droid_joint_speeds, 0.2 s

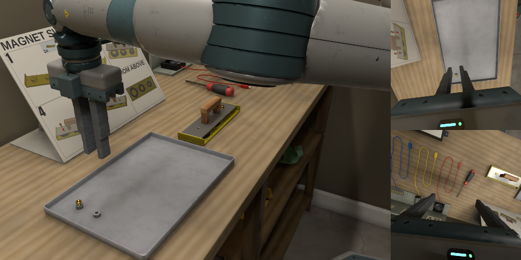R joints 115 35 -101 72 -72 100 -143, 694 -288 254, 0 0 -100, 0 100 0, 128. L joints 108 42 -111 74 106 -85 -72, 709 368 108, 0 -2 -100, -98 19 0, 24. Torso joints 627. Camera 338 875 473, 28 -83 -48, -95 -32 0

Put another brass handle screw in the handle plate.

[0.00, 0.00, 0.00, 0.00, 0.00, 0.00, 0.00, 0.00, -0.22, 0.05, 0.02, -0.31, -0.08, 0.10, -0.34, 0.82, 0.000]
